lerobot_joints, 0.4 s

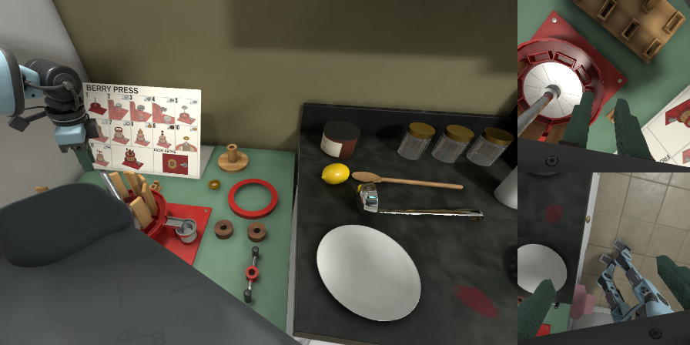R joints 130 57 -75 114 -60 115 -74, 349 -276 1261, 0 0 -100, -64 -76 -1, 110. L joints 32 110 -40 95 -76 73 -42, 283 657 1012, -10 7 -99, 58 82 0, 24. Torso joints 487. Base. Head 33 43. Camera 123 44 1415, 61 40 -68, 54 -84 0
{"right_j1.pos": 130.1, "right_j2.pos": 56.6, "right_j3.pos": -75.4, "right_j4.pos": 113.9, "right_j5.pos": -60.5, "right_j6.pos": 115.1, "right_j7.pos": -73.9, "right_grip.pos": 100, "left_j1.pos": 31.8, "left_j2.pos": 110.0, "left_j3.pos": -40.1, "left_j4.pos": 94.9, "left_j5.pos": -76.3, "left_j6.pos": 72.6, "left_j7.pos": -42.2, "left_grip.pos": 22, "t1.pos": 486.7, "forward.pos": 0.0, "left.pos": 0.0, "turn_left.pos": 0.0, "pan.pos": 32.9, "tilt.pos": 43.1}

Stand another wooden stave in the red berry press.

{"right_j1.pos": 130.1, "right_j2.pos": 56.6, "right_j3.pos": -75.4, "right_j4.pos": 113.9, "right_j5.pos": -60.5, "right_j6.pos": 115.1, "right_j7.pos": -73.9, "right_grip.pos": 100, "left_j1.pos": 39.2, "left_j2.pos": 111.6, "left_j3.pos": -56.0, "left_j4.pos": 83.0, "left_j5.pos": -68.6, "left_j6.pos": 65.8, "left_j7.pos": -73.6, "left_grip.pos": 22, "t1.pos": 486.6, "forward.pos": 0.0, "left.pos": 0.0, "turn_left.pos": 0.0, "pan.pos": 32.9, "tilt.pos": 43.1}
